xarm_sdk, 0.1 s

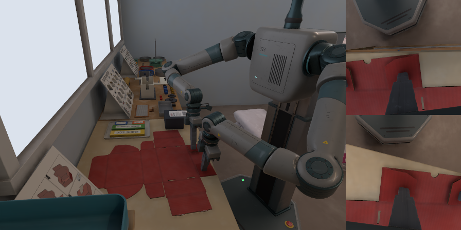R 439 -92 22, 5 20 -98, 23 95 21, 0. L 475 63 20, -5 -20 -98, 23 95 -21, 0. Base. Camera 915 667 644, -38 -81 -45, -91 42 1
right.set_servo_cartesian([439.5, -91.8, 21.9, 167.9, 0.3, 166.6])
right.set_gripper_position(0)
left.set_servo_cartesian([474.6, 62.7, 20.1, -168.1, -0.1, 166.7])
left.set_gripper_position(0)
base.move(0.0, 0.0, 0.0)

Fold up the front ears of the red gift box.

right.set_servo_cartesian([437.6, -98.4, 28.6, 167.8, 0.2, 166.6])
left.set_servo_cartesian([474.9, 68.7, 25.8, -168.0, -0.2, 166.6])
left.set_gripper_position(2)
base.move(0.0, -0.1, 0.0)
